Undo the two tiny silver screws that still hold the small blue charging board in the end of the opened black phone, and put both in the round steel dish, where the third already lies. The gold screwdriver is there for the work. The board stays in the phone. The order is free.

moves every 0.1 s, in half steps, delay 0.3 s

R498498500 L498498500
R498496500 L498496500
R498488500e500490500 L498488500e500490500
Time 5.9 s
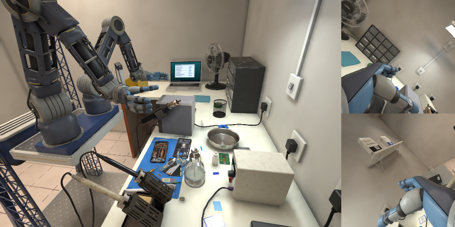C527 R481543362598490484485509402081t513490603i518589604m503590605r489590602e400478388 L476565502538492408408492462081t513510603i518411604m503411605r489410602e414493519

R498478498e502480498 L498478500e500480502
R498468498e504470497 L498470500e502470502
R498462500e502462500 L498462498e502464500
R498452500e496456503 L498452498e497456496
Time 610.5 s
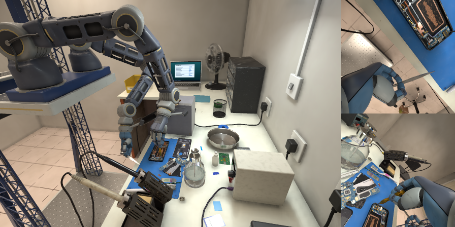C527 R479609391491598482459480411000t520536602i520549606m504541603r491532550e462495407 L438627393495531405504405469000t515469590i516458592m506463558r492465550e464543492

R498500498498450498500
R497500496500434498500
R495500497500420498500
R495500497498416500500e490488546
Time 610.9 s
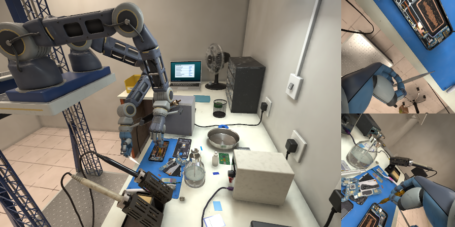C527 R479609391496598480485480403000t520536602i520549606m504541603r491532550e461492413 L438627393495531405504405469000t515469590i516458592m506463558r492465550e464543492

R495500497498418500500
R495500497500418500500
R495500497500418500500e504508487
R495500497500416500500
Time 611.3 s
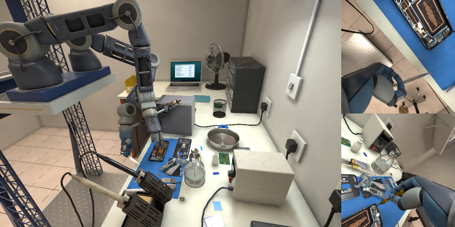C527 R478609390507598480534479408000t520536602i520549606m504541603r491532550e459488420 L438627393495531405504405469000t515469590i516458592m506463558r492465550e464543492

R497502496500414498500
R497502496502414498500
R495500497502414500500
R495500497500412500500
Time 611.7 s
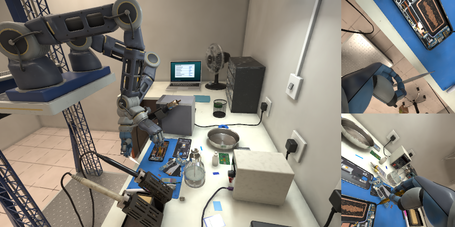C527 R478609390516598487581479444000t520536602i520549606m504541603r491532550e460489419 L438627393495531405504405469000t515469590i516458592m506463558r492465550e464543492

R497500494500412500500
R499500494502414500500
R499502494502414500500e504524471
R501500494500412500500
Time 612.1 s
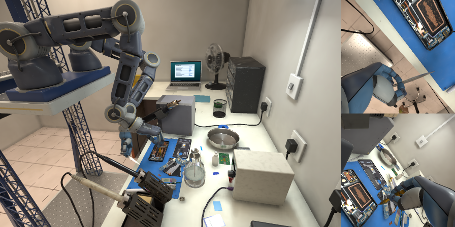C527 R478609390520598501597479511000t520536602i520549606m504541603r491532550e462495408 L438627393495531405504405468000t515469590i516458592m506463558r492465550e464543492

R501500494500412500500e502530486
R501500494500412500500
R501500496500414500500e502538500
R501500496500414500500
